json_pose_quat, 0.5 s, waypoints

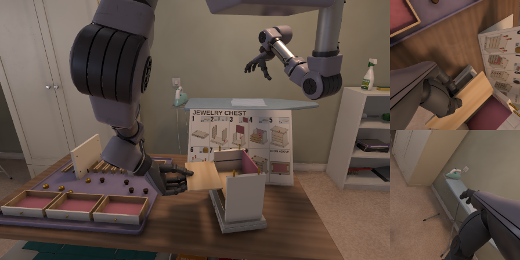R 447 -299 1189, 10 -6 -99, 99 7 10, 96, tips 15 -37 107, 29 132 104, 5 133 105, -19 133 102, -45 125 81. L 59 185 963, -19 -98 -6, -21 -2 98, 0, tips 15 -40 123, 21 -54 125, 5 -51 125, -11 -48 122, -29 -50 110. Base. Camera -503 349 1329, 89 -29 -35, -32 -95 -2
{"right": {"position": [0.447, -0.299, 1.189], "rotation": [0.058, 0.680, 0.731, 0.012], "gripper": 0.096, "thumb": [0.015, -0.037, 0.107], "index": [0.029, 0.132, 0.104], "middle": [0.005, 0.133, 0.105], "ring": [-0.019, 0.133, 0.102], "little": [-0.045, 0.125, 0.081]}, "left": {"position": [0.059, 0.185, 0.963], "rotation": [0.686, 0.713, -0.145, 0.004], "gripper": 0.000, "thumb": [0.015, -0.040, 0.123], "index": [0.021, -0.054, 0.125], "middle": [0.005, -0.051, 0.125], "ring": [-0.011, -0.048, 0.122], "little": [-0.029, -0.050, 0.110]}, "base": [0.000, 0.000, 0.000]}

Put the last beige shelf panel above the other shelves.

{"right": {"position": [0.448, -0.300, 1.189], "thumb": [0.015, -0.038, 0.106], "little": [-0.046, 0.126, 0.081]}, "left": {"position": [0.056, 0.174, 0.963], "rotation": [0.685, 0.715, -0.140, 0.011], "thumb": [0.019, -0.066, 0.110], "index": [0.019, -0.034, 0.116], "middle": [0.005, -0.045, 0.121], "ring": [-0.011, -0.043, 0.119]}}
